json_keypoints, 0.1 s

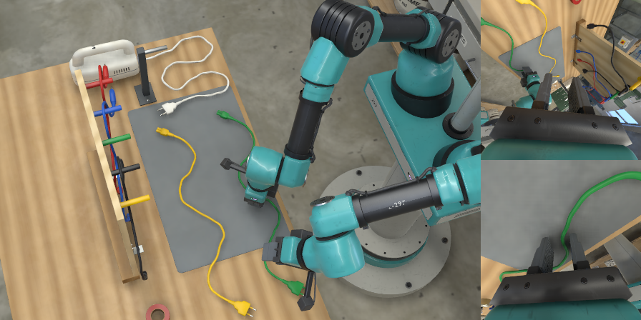R 598 38 20, 0 0 -100, -61 -79 0, 30. L 668 290 306, 47 -42 -77, 77 -24 60, 30. Camera 957 691 1676, -19 -41 -89, -95 31 5
{"right": {"points": [597.7, 38.1, 139.7, 612.9, 58.1, 19.7, 582.2, 18.2, 19.7]}, "left": {"points": [610.9, 340.0, 398.7, 686.8, 283.5, 320.8, 648.3, 295.6, 290.7]}}

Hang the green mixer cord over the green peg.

{"right": {"points": [594.5, 38.4, 135.7, 609.7, 58.4, 15.7, 579.1, 18.4, 15.7]}, "left": {"points": [610.9, 340.0, 398.7, 686.9, 283.6, 320.8, 648.4, 295.7, 290.7]}}
